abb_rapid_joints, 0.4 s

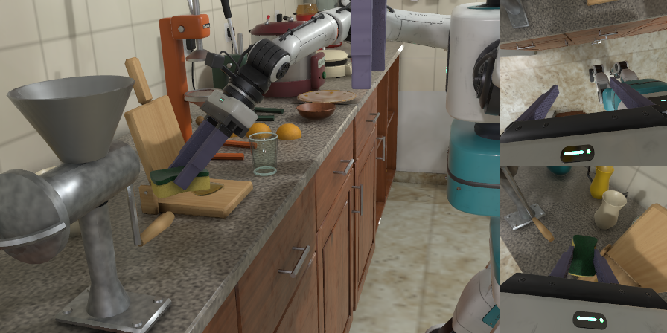R joints 103 -15 -105 61 79 -44 46, 580 256 92, 53 47 -71, 67 -74 0, 47. L joints 8 128 37 118 -34 103 -134, 246 279 281, 0 0 -100, 0 -100 0, 128. Torso joints 331. Camera 131 1068 416, 34 -88 -32, -94 -34 -6
T_ROB_R: MoveAbsJ [102.9,-14.6,-104.8,61.4,78.7,-44.4,46.1], vmax, fine, tool0;
T_ROB_R: g_MoveTo 47.3;
T_ROB_L: MoveAbsJ [7.8,127.6,37.4,118.3,-33.8,103.2,-133.8], vmax, fine, tool0;
T_ROB_L: g_MoveTo 128.0;
Set_torso [331.5];

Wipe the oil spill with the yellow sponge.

T_ROB_R: MoveAbsJ [102.4,-12.0,-105.7,64.7,76.8,-43.4,47.7], vmax, fine, tool0;
T_ROB_R: g_MoveTo 46.2;
T_ROB_L: MoveAbsJ [7.7,127.6,37.5,118.3,-33.8,103.2,-133.8], vmax, fine, tool0;
